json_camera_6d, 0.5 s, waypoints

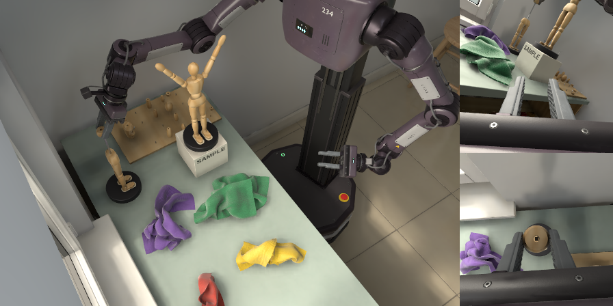R -390 -70 1429, -40 72 57, -55 -69 48, 33. L 326 21 1653, -99 -10 -5, 9 -98 17, 30. Base. Camera 2207, -2 -58 -82
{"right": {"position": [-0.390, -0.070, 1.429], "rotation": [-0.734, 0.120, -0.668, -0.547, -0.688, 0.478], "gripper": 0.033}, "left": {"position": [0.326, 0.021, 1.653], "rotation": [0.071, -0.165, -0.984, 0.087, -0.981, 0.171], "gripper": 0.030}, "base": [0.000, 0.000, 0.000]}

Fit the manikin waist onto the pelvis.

{"right": {"position": [-0.390, -0.047, 1.461], "rotation": [-0.734, 0.120, -0.668, -0.547, -0.688, 0.478], "gripper": 0.023}, "left": {"position": [0.326, 0.021, 1.653], "rotation": [0.070, -0.164, -0.984, 0.086, -0.982, 0.170], "gripper": 0.030}, "base": [0.000, 0.000, 0.000]}
